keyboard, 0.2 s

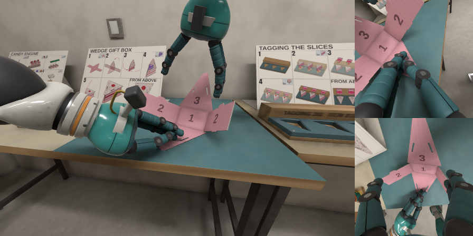R 33 20 310, -15 91 38, 88 30 -38, 126, tips 0 -75 145, 12 74 146, -12 74 147. L -12 144 216, 75 53 39, 9 50 -86, 0, tips 0 -24 140, 12 -23 157, -12 -22 157. Base. Head -12 22. Camera 158, 0 37 93, 100 0 0

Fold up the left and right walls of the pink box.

R> d10 f11 w13 i4 e3 j1 L> thumb 0 -2 -1 index 0 -1 -2
